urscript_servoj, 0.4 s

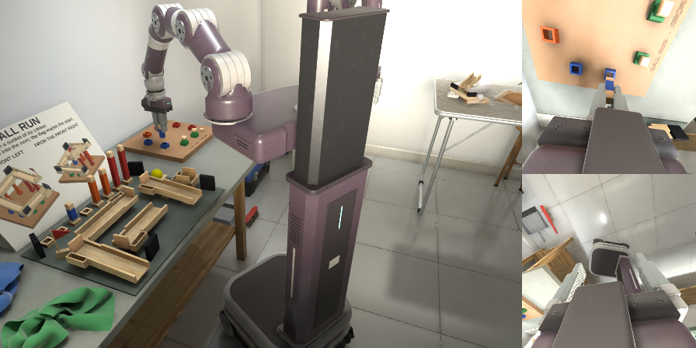R joints 84 8 28 129 0 16 -14, 89 -436 220, 0 0 -100, -93 -36 0, 94. L joints -1 55 22 63 -1 39 -59, 553 178 110, 0 1 -100, -87 -49 0, 15. Torso joints 727. Base. Camera -701 685 690, 67 -53 -52, -63 -78 0
servoj([1.4581, 0.1399, 0.4836, 2.2491, -0.0053, 0.2726, -0.2453]) # right
rq_move(0) # right
servoj([-0.0229, 0.9656, 0.3901, 1.0974, -0.0116, 0.6879, -1.0228]) # left
rq_move(213) # left
set_torso([0.727])
set_base([0.000, 0.000, 0.0000])

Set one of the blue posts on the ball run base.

servoj([1.4582, 0.1404, 0.4836, 2.2488, -0.0060, 0.2729, -0.2442]) # right
servoj([-0.0304, 0.9826, 0.3882, 1.0836, -0.0063, 0.6822, -1.0200]) # left
rq_move(255) # left
set_base([0.000, 0.000, -0.0001])
